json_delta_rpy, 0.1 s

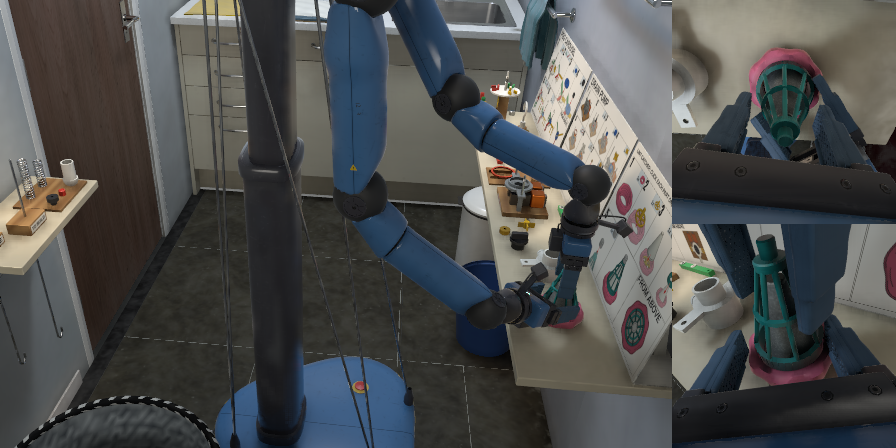R 486 -111 841, 72 62 -32, 65 -76 0, 80. L 497 -104 887, 0 1 -100, -10 -99 -1, 66. Base. Camera 147 -1222 1689, -9 84 -53, 99 12 2

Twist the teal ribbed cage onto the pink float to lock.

{"right": {"position": {"x": 0.2, "y": 0.0, "z": 2.5}}, "left": {"rotation": {"roll": 0.0, "pitch": 0.1, "yaw": 11.0}}}
